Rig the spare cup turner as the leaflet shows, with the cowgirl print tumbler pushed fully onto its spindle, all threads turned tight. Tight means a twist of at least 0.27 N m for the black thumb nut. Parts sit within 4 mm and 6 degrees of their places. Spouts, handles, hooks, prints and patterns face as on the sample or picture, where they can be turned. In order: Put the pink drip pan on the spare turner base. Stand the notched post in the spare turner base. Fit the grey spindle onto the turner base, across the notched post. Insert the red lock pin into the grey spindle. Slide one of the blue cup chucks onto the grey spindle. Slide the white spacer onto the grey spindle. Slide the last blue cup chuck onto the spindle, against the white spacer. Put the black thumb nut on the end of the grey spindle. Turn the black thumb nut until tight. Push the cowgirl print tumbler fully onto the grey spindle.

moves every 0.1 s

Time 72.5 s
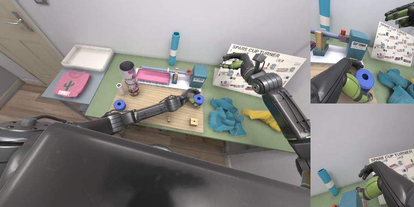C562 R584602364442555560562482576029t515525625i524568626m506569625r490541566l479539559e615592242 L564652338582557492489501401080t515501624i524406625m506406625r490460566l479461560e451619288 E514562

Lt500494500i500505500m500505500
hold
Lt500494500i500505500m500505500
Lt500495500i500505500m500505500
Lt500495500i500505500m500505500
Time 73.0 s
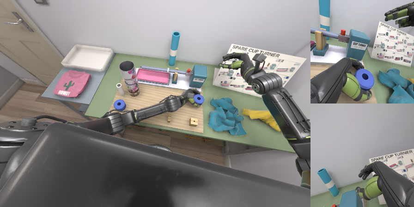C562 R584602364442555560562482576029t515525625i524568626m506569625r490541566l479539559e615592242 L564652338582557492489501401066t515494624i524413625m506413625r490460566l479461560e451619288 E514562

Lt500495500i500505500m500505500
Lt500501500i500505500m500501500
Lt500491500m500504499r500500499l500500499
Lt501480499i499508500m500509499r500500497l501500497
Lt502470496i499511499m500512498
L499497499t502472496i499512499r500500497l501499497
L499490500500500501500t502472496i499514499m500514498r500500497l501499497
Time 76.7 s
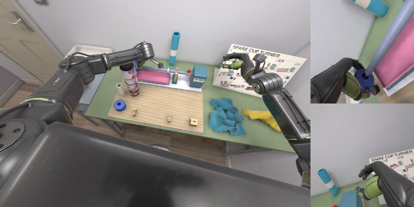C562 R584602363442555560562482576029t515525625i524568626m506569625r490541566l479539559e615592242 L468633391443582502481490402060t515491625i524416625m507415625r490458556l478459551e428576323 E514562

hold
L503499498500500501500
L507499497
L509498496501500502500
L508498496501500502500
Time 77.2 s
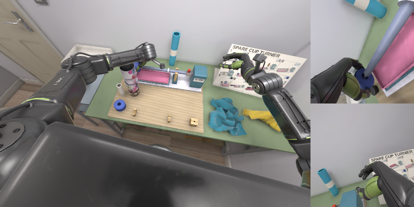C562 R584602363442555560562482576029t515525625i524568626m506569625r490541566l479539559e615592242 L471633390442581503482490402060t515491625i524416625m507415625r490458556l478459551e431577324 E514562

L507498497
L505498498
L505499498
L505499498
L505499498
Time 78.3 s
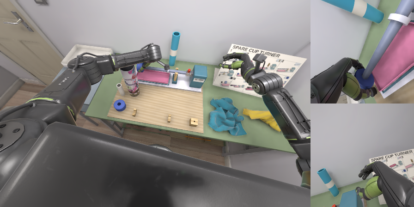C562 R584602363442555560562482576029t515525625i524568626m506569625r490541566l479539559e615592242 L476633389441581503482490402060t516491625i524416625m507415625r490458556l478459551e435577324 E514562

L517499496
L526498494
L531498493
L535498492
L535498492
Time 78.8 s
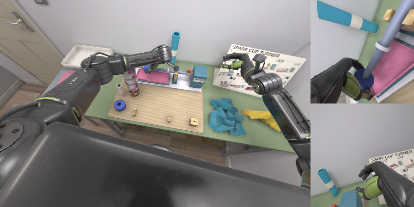C562 R584602363442555560562482576029t515525625i524568626m506569625r490541566l479539559e615592242 L490633386441581503482490402060t516491625i524416625m507415625r490458556l478459551e447578325 E514562

L534498492
L533498493
L533498493
L531498493
L524498494
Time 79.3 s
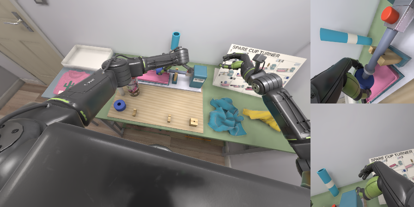C562 R584602363442555560562482576029t515525625i524568626m506569625r490541566l479539559e615592242 L508633383441581503482490402060t516491625i524416625m507415625r490458556l478459551e465578322 E514562

L517498496e520495496
L511498497
L508498497
L504498498
hold
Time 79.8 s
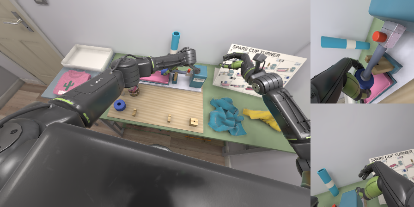C562 R584602363442555560562482576029t515525625i524568626m506569625r490541566l479539559e615592242 L515633382441581503482490402060t515491624i524416625m507415625r490458556l478459551e472576321 E514562

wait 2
L500499499t501486499i500507500m499507499
Lt501500500i500501500m500501500
L499498499t500502500i500498500m500498500
Lt500504500i500496500m501496500
Lt500509500i500490500m500490500r500501502l500501501
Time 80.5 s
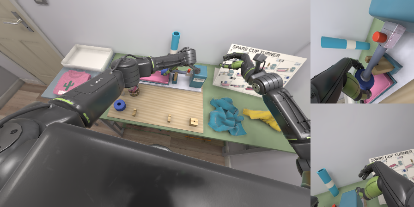C562 R584602363442555560562482576029t515525625i524568626m506569625r490541566l479539559e615592242 L515633382441581503482490402065t515494624i524413626m507413625r490458556l478459551e472576321 E514562

L498495499t500510500i500490500l500501504
L499480499t500506500i500494500m500495500r500501506l500501503
L501465499t500501500i500499500r500501504l501501506
L501466499i500501500m500501500
L500478499r500500502
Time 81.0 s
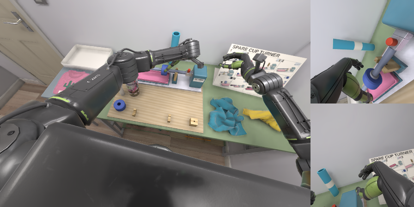C562 R584602363442555560562482576029t515525625i524568626m506569625r490541566l479539559e615592242 L516623382441581503481490402082t515502625i524405626m507405626r490460562l478460556e470572323 E514562

L499490499t500499500r500500502l500500502
Lr500500502
Lr500500502
Lr500500502
Lr500500502
hold
hold
L498499499
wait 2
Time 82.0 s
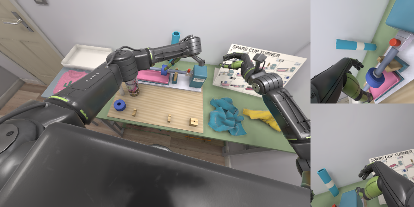C562 R584602363442555560562482576029t515525625i524568626m506569625r490541566l479539559e615592242 L516620382441581503482490402080t515501625i524405626m507406626r490460566l479460559e470571323 E514562

L495496503499499495500t500489500i500511500m500511500
L490494508497498489500
L482494512497497485500t500490500i500511500m500512500
L476496514496497483500t500490500i500510500m500510500e464500507
L473497514496497481500t500492500i500504500m500505500
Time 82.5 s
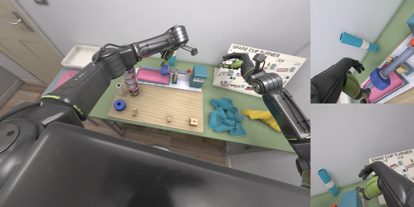C562 R584602363442555560562481576029t515525625i524568626m506569625r490541566l479539559e615592242 L509618387462592496483489402051t515487625i524420626m507421626r490460566l479460559e458571326 E514562

L471498513496497481500t500498500i500505500m500505500
L469500511496496482500t500498500
L468500511497496482500i500503499m500503499
L468501508497496482500t501490498i499506499m500506498r500500498l500500499
L467502506497496481500t500497499i500502499m500502499r500499500l500501500
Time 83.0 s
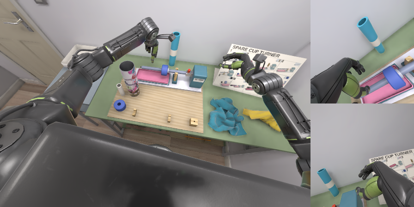C562 R584602363442555560562481576029t515525625i524568626m506569625r490541566l479539559e615592242 L495619393492599489486488402042t515482624i524425625m507425625r490460566l478460559e436575325 E514562

L466502504497496481500t499500500i500499501m500499501r500500501
L465502503497495482500t499504501i500497501m500497501r500500501
L464502500497495482500e463507485
L464503497498495482500e462507482
L464503494499495482500
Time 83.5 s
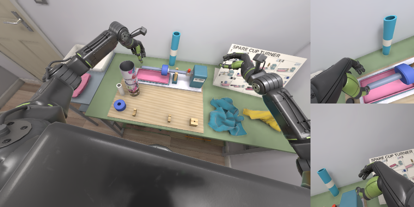C562 R584602363442555560562482576029t515525625i524568626m506569625r490541566l479539559e615592242 L477621394530594485490487401043t515483625i523424626m507424625r490460566l478461559e415580317 E514562

L465502492499494482500
L465502489499494482500
L465503485500495482500
L465503482500495482500
L466503479501494481500
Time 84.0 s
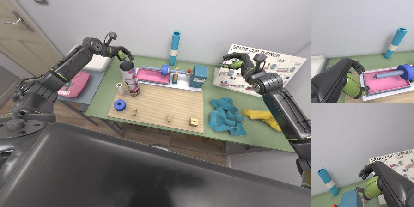C562 R584602363442555560562481576029t515525625i524568626m506569625r490541566l479539559e616592242 L459622387561578489496489401043t515483625i523424626m507424625r490460566l478461559e396584301 E514562

L467503475502494481500
L468504471502495482500
L471504468502496483500
L474505466503496483500
L477507464503496483500e487507456
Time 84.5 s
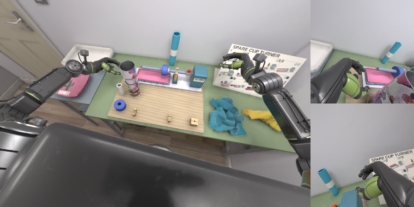C562 R584602364442555560562481576029t515525625i524568626m506569625r490541566l479539559e616592242 L444624372584555499502495400043t515483625i523424626m507424625r490460566l478461559e381584279 E514562

L480508462504496483500e495518453
L485511460504496483500
L489516458504497483500
L496516467504498486500
L503516479503499491500
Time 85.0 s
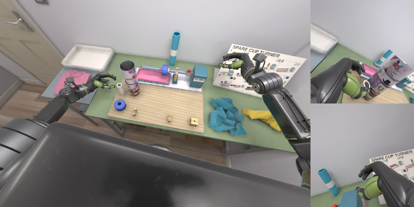C562 R584602364442555560562481576029t515525625i524568626m506569625r490541566l479539559e616592243 L438629355595531507508500400043t514483625i523424626m507424625r490460566l478461559e385598254 E514562

L505511490501500496500
L503504496
hold
hold
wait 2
L501499499
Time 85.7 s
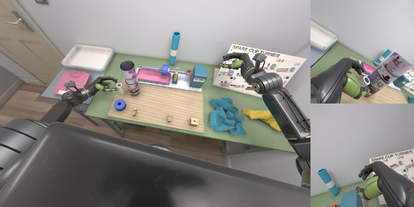C562 R584602364442555560562481576029t515525625i524568626m506569625r490541566l479539559e616592243 L439632352596528508508501400043t514483625i523424626m507424625r490460566l478461559e388602251 E514562

L502499499
hold
hold
L503504499500500499500
L506510500
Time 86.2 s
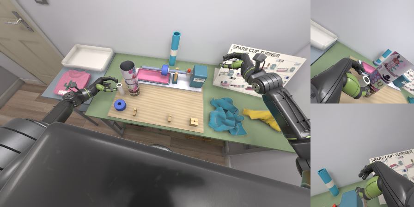C562 R584602364442555560562481576029t515525625i524568626m506569625r490541566l479539559e616592243 L440634352596527508508501400043t514483625i523424626m507424625r490460566l478461559e388603252 E514562

L509515500
L510517500
L509516499
L507513499e507505503
L503506500
